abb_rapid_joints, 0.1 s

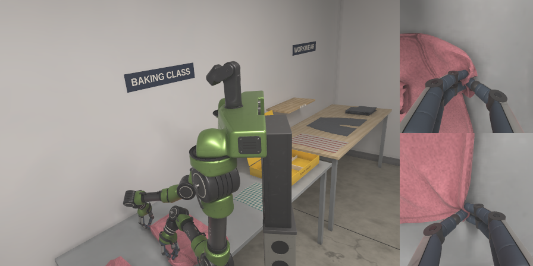R joints -2 33 51 -33 -107 -58, 618 -260 36, 0 1 -100, 55 84 1, 0, tips 0 -6 146, 12 4 147, -12 5 147. L joints -49 2 96 -40 -91 -101, 399 -40 39, 0 0 -100, 84 54 0, 0, tips 0 3 146, 12 -5 147, -12 -5 147. Torso joints 684. Base. Camera -67 953 1040, 23 -92 -32, -97 -21 -10
T_ROB_R: MoveAbsJ [-1.9,33.3,51.0,-33.0,-106.7,-58.3], vmax, fine, tool0;
T_ROB_R: g_MoveTo 0.0;
T_ROB_R: Set_thumb [0.0,-6.1,145.9];
T_ROB_R: Set_index [11.5,4.3,147.5];
T_ROB_R: Set_middle [-11.5,5.5,146.9];
T_ROB_L: MoveAbsJ [-49.3,1.8,96.3,-39.6,-91.0,-101.3], vmax, fine, tool0;
T_ROB_L: g_MoveTo 0.0;
T_ROB_L: Set_thumb [0.0,3.5,145.9];
T_ROB_L: Set_index [11.5,-5.1,146.5];
T_ROB_L: Set_middle [-11.5,-4.7,146.6];
Set_torso [683.5];
Set_base [0.0,0.0,0.0];

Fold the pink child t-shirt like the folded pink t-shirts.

T_ROB_R: MoveAbsJ [-1.8,33.2,51.6,-33.1,-107.1,-58.7], vmax, fine, tool0;
T_ROB_R: Set_thumb [0.0,19.4,131.5];
T_ROB_R: Set_index [11.5,-16.7,136.7];
T_ROB_R: Set_middle [-11.5,-13.2,136.9];
T_ROB_L: MoveAbsJ [-49.4,1.9,96.6,-39.6,-91.5,-101.5], vmax, fine, tool0;
T_ROB_L: g_MoveTo 0.4;
T_ROB_L: Set_thumb [0.0,-20.8,130.8];
T_ROB_L: Set_index [11.5,12.3,137.7];
T_ROB_L: Set_middle [-11.5,14.7,137.0];
